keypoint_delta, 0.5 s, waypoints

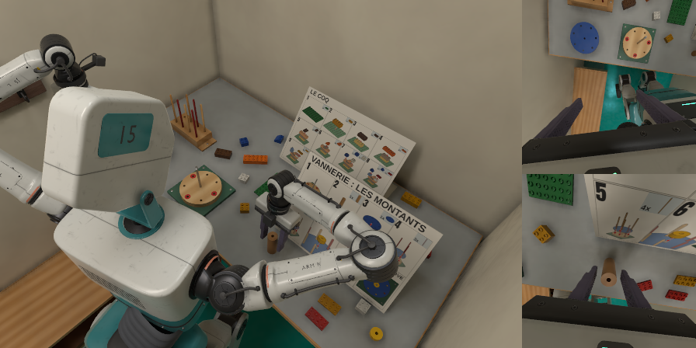R 35 967 530, -8 99 -9, 75 0 -66, 56. L -449 678 697, 0 100 0, 89 0 -45, 128. Base. Camera 1812, 0 77 64, 100 0 0

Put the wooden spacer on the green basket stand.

R500500500523500479477500521 L500500500 B500500500
